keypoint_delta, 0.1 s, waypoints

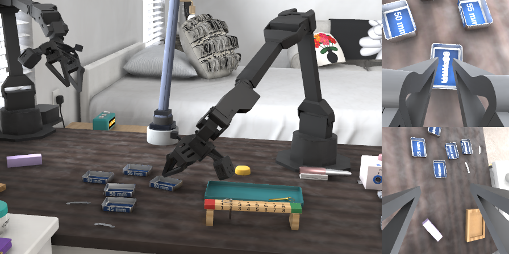R -302 258 1319, 36 82 -45, -24 -39 -89, 66. L -45 445 1192, -57 77 27, 42 0 91, 19. Camera 1203, 1 26 96, 100 -2 0

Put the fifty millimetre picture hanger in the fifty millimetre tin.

R500500500500500500500500500 L502507499496497504495497504
